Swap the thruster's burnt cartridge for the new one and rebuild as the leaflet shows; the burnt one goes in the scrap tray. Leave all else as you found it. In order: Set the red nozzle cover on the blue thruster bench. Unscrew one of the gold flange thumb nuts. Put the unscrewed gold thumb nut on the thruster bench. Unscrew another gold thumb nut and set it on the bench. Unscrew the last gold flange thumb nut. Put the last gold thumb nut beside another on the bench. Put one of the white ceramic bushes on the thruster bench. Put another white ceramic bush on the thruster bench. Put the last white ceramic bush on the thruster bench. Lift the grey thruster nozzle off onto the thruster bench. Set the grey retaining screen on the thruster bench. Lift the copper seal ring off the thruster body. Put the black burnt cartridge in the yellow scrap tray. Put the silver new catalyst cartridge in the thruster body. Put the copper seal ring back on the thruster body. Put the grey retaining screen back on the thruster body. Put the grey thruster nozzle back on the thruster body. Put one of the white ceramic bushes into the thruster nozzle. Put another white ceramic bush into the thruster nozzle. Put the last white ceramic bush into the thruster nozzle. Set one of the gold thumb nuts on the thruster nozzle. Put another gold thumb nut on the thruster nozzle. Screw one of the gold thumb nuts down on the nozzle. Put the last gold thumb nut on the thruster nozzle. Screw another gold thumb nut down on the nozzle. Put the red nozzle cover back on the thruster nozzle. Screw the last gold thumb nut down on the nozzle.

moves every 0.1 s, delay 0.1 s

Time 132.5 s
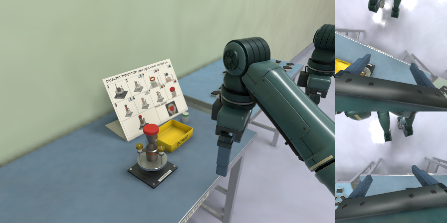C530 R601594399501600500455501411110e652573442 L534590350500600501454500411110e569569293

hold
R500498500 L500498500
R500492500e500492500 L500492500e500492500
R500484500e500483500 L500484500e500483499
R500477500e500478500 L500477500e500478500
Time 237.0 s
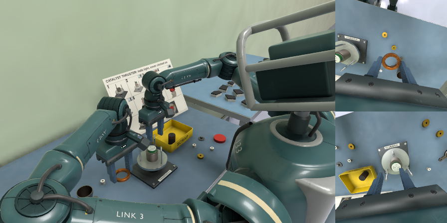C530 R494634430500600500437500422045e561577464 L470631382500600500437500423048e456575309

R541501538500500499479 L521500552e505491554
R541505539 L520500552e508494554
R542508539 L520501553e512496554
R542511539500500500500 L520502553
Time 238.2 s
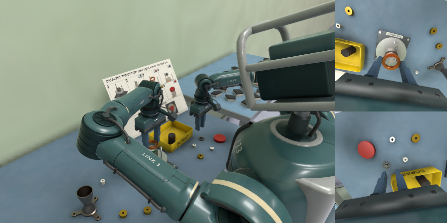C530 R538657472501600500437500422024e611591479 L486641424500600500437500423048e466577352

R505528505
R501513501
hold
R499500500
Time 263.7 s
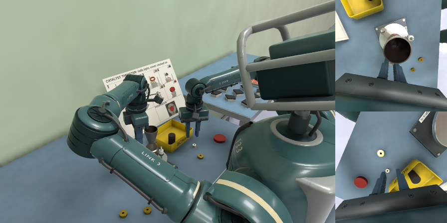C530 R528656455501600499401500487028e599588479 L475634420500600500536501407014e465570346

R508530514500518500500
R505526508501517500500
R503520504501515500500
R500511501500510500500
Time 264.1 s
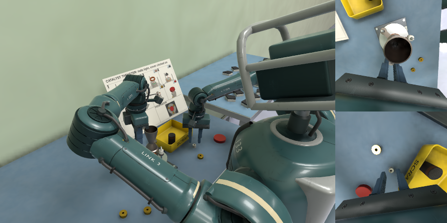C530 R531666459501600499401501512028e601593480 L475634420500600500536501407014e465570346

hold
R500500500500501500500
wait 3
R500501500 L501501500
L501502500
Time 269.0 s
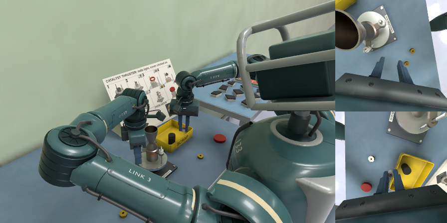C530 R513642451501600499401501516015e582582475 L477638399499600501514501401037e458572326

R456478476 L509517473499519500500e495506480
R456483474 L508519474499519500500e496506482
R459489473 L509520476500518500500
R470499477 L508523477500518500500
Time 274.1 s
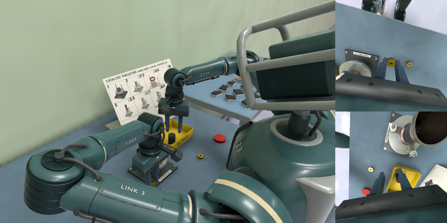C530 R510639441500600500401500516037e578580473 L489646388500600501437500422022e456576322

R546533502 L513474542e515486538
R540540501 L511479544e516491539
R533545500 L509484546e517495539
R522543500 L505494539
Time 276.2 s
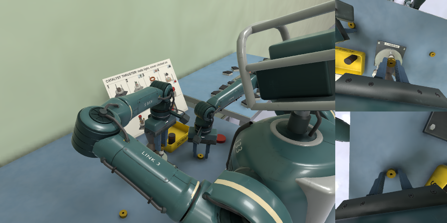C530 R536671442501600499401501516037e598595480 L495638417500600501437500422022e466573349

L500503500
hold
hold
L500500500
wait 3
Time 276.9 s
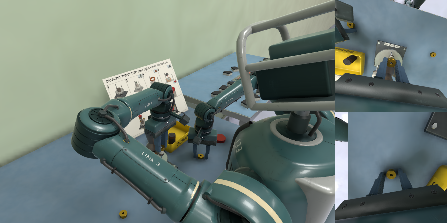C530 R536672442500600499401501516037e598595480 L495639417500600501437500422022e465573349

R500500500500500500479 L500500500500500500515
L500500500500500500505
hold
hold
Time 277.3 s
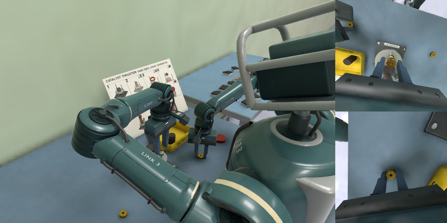C530 R536672442500600499401501516024e598595480 L495639417500600501437500422028e465573349

R500499500500499500500 L500500501
R501493500500495500500 L498501507
R501486500500489500490 L495503511
R500477501500485500500 L492502505
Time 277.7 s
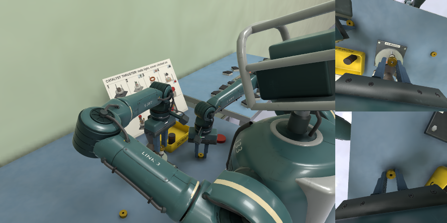C530 R536669442500600499400500508024e598594480 L494639419499600500437500422028e466574350

R500470502500482500500 L493502497
R501466502500481500500 L504501486
R501465502500481499500 L516500482
R501465504500481499500 L518499489
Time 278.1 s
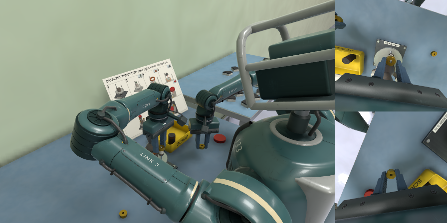C530 R536655443501600499402500481024e601589479 L496640416500600501437501422028e465573348

R501466505500481500500e507485497 L511499501
R502467507500481500500 L500500508
R503467509500481500500 L489501507
R503468512500481500500 L489501506
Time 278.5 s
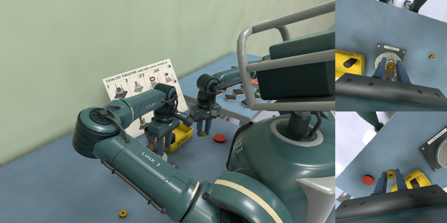C530 R537641446501600499411500455024e605584478 L496640417500600501437500422027e465574349

R503470515501481500500
R504472518501481499500
R504475520500481499500
R504482520500483500500
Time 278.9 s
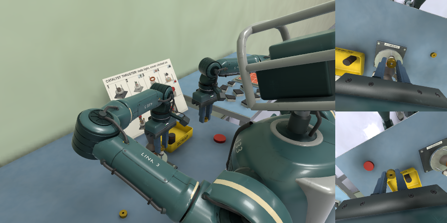C530 R538629453501600500427501432024e609582478 L495640417500600501437500422027e465574349

R503489515500486500500
R502495508501492500500
hold
R500500501
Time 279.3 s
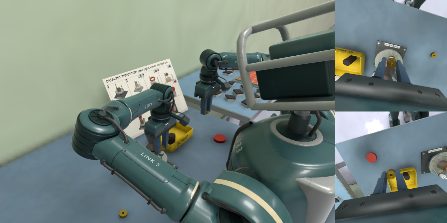C530 R539626457501600500436501423024e610582477 L495640417500600501437500422027e465574349

R500500500500500500500
R500500500 L499500501
L497500507
L495500511
L493500504
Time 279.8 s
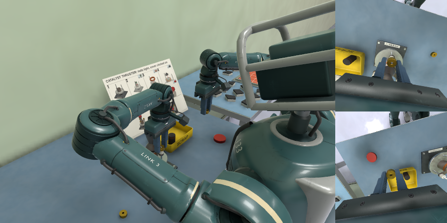C530 R539626457501600500436501423024e610582477 L495640418500600501437500422027e465574350

L494500496
L504500486e496495489
L516500482e499492492
L517500489
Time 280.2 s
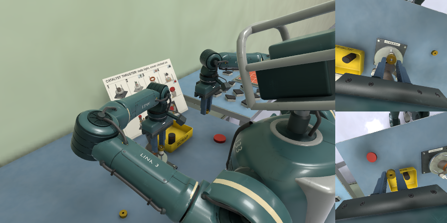C530 R539626458501600500436500423024e610582478 L495640417500600501437501422028e465573348

L511500502
L497500514
L485501518
L483501511
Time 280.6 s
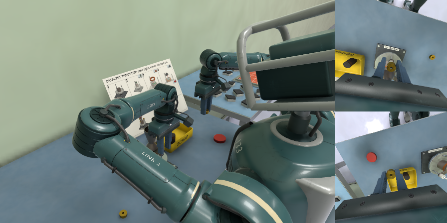C530 R539626457501600500436501423024e610582477 L497640416499600500437499422028e466573350

L490500499
L504500487
L516500482
L517500490
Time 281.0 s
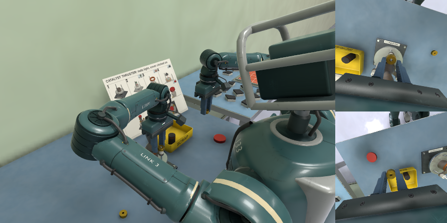C530 R539626458501600500436500423024e610582478 L495640417500600501437501422028e464574348

L511500503
L497500514e506500511
L484501518e503503508
L483501511e499503500
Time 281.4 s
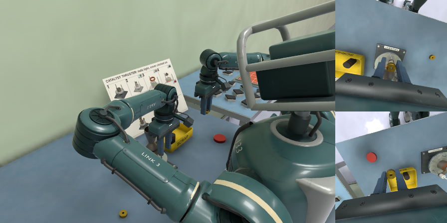C530 R539626457501600500436501423024e610582477 L497640416499600500437499422028e466573350

L490500499
L504500487
L516499482
L517500490
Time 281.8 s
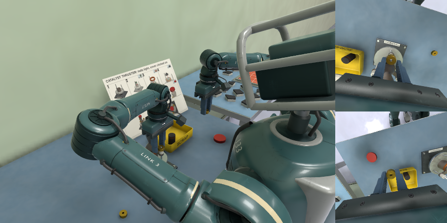C530 R539626458501600500436500423024e610582478 L495640417500600501437501422028e465573348

L511500502
L497501515
L484501519
L483501512
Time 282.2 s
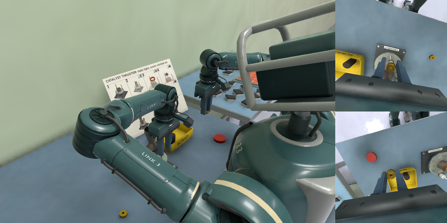C530 R539626457501600500436501423024e610582477 L496640417499600500437499422029e466574350

L490500499501501499500
L504500486
L516500482e498492491
L517500489
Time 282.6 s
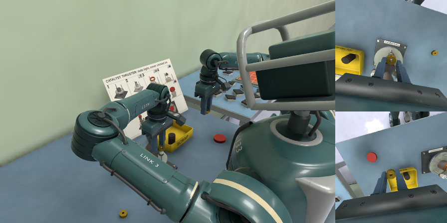C530 R539626458501600500436500423024e610582478 L495640417500600501437501423028e464574348

L511500503
L497500515
L484500518
L483500511
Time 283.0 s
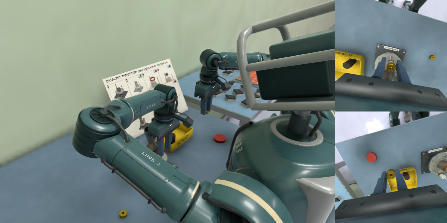C530 R539626457501600500436501423024e610582477 L497640416500600500437500422028e466573350

L490500499
L504500486
L515500482
L516500490
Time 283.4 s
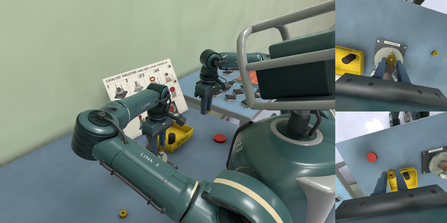C530 R539626458501600500436500423024e610582478 L495640417500600501437501423028e464574348

L510501502
L497501514
L484500518
L483500512
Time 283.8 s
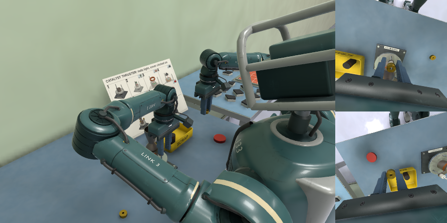C530 R539626457501600500436501423024e610582477 L496641417500600500437500422028e466575350

L490500499
L503500486e496494488
L515500482
L517501489
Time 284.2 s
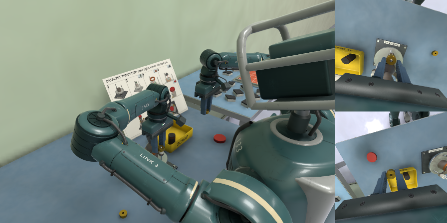C530 R539626458501600500436501423024e610582478 L494640418500600501437501423028e465574348

L511500501
L500500508
L490500507
L490500506
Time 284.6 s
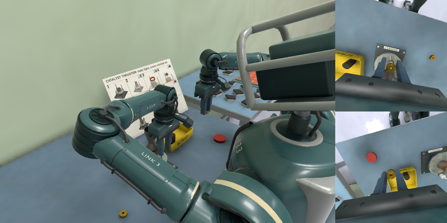C530 R539626457501600500436501423024e610582477 L497641416500600500437500423027e465574349

hold
hold
hold
L497500507
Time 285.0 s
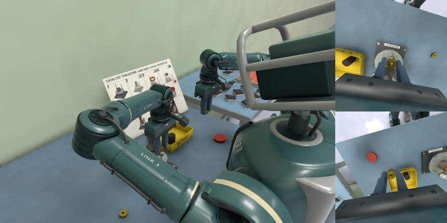C530 R539626457501600500436501423024e610582478 L495641417500600500437500423027e465574349

L495500511
L492500506
L494500495
L504500486
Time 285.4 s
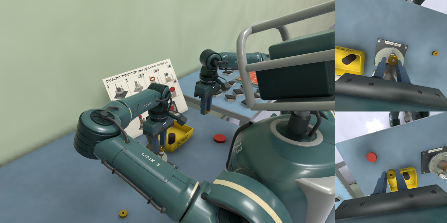C530 R539626457501600500436501423024e610582477 L493641419500600500437500423027e465575349

L516500482
L517500489
L511500502
L497500514
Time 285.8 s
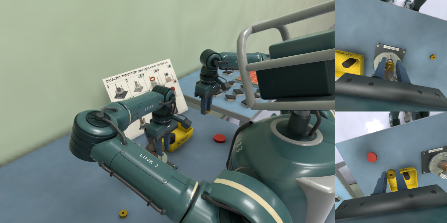C530 R539626457501600500436501423024e610582477 L498641415500600501437501423027e465574349

L484500518e504502508
L483500511
L490500499
L504500486
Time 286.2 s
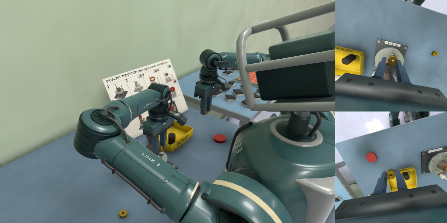C530 R539626458501600500436501423024e610582477 L493641419500600500437500423027e465575349

L516500482
L517500490
L511500502
L497500514
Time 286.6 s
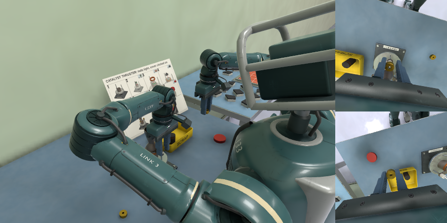C530 R539626457501600500436501423024e610582477 L498641415500600501437501423027e465573349

L484500518
L482500512
L490500499
L504500487
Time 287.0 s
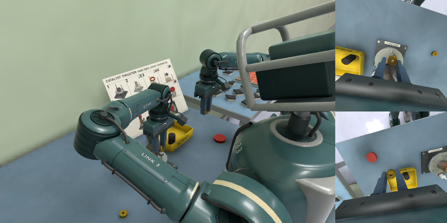C530 R539626457501600500436501423024e610582477 L493641419500600500437500423027e465575349

L516500482e499492492
L518500489
L511500502
L497500515
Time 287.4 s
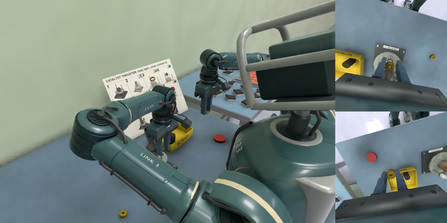C530 R539626457501600500436501423024e610582477 L498641415500600501437501423027e466573349

L484500519
L483500512
L490500499
L504500487
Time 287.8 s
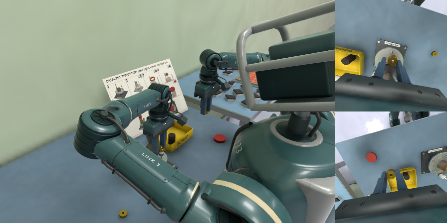C530 R539626457501600500436501423024e610582477 L493641419500600500437500423027e465575349

L516500482
L517499489
L511499502
L499500508
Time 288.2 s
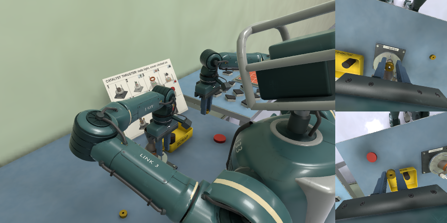C530 R539626457501600500436501423024e610582478 L498641415500600501437501423027e465574348

L489501507
L489501506
hold
hold
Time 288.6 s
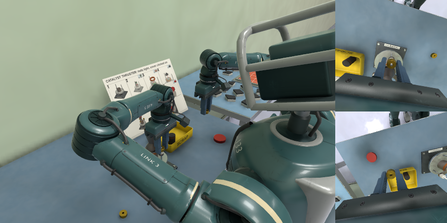C530 R539626457501600500436501423024e610582477 L495641417500600500437500423027e465575349

hold
R494500499500505500500 L500500500500500500506
R488500497500511500500e488492499 L500498500
R478500493500516500500 L501489499
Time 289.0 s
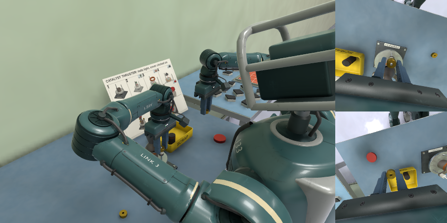C530 R537626457501600500433501426024e608581477 L495641417500600500437500423033e465575349

R471499490500519500500 L502481496e503487495
R466500489499519500500 L501481489
R464500489500519501500 L497488482
R464500488500519501500 L491496475
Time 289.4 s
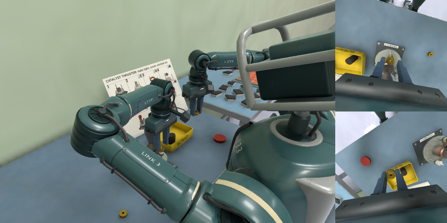C530 R525626453501600499415501447024e594577476 L496634414500600501437500423033e465570345

R464500487500519500500 L485503471500498500500
R464501486500520500500 L481508469500492500500
R464501486500520501500 L480510470500486500504
R465501486500519501500e467492486 L480511471500483500500
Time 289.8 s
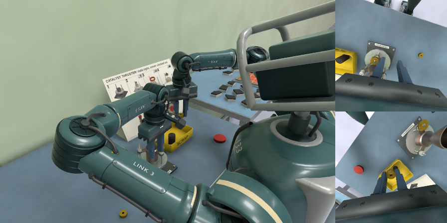C530 R510626447501600500404501473024e579575472 L489636402500600501443501418033e459572331

R465501485500519501500 L480512472500481500500
R466503483500519501500 L479514473499481500500e494503471
R468506482499519500500 L479515475499481500500
R473512483500516500500 L479517476500482500500
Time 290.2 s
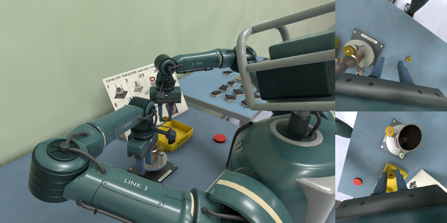C530 R496627441501600499400501501024e565573465 L481641391500600501466501406037e456573319

R479518484500512501500 L480519475500482500500
R488519489500507501500 L481521476500481500500
R496514496 L482523480500481500500
R500508500 L483526482500482500500
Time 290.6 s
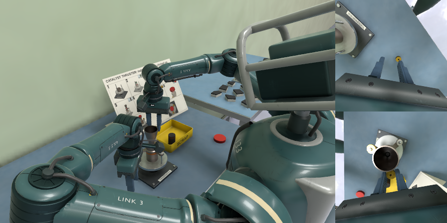C530 R488634435501600499401501516024e559575462 L473648381500600501490501401037e455577310

L485529483500482500500
L488529487500482501500e499510492
L492529491500482501500e499508499
L495523496500483500500
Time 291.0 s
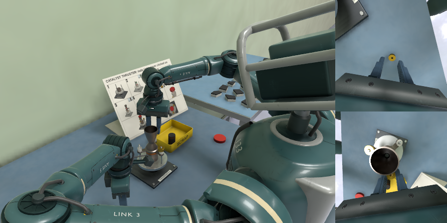C530 R488636435500600499401500516024e559576462 L467661374499600501520501402037e454584303

L498515498500486500500
L499508499500492500500
hold
hold
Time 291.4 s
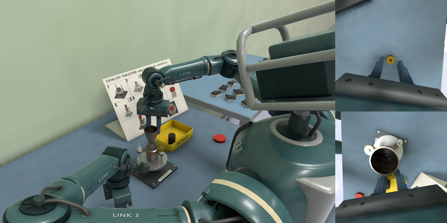C530 R488636435500600499401500516024e559576462 L466667373500600500535500407037e454585304

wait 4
R500501499 L500501500
R500502499 L501502501
R500504499 L501503501
R500505500 L500504501
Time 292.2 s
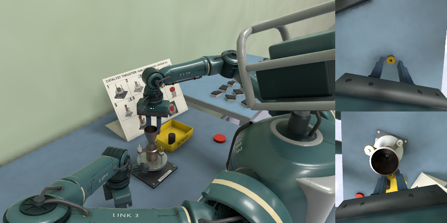C530 R488636435500600499401500516024e559576462 L466667373500600500536501407037e454586304

R500505500 L500504500
R500504500 L500503500
R500504500 L500503500
R500505500 L500504500
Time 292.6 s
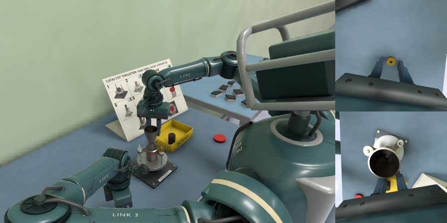C530 R488638435500600499401500516024e559577463 L466669374500600500536501407037e453586305

R499506500 L500504500
R499506500 L500503500
L500502500
hold
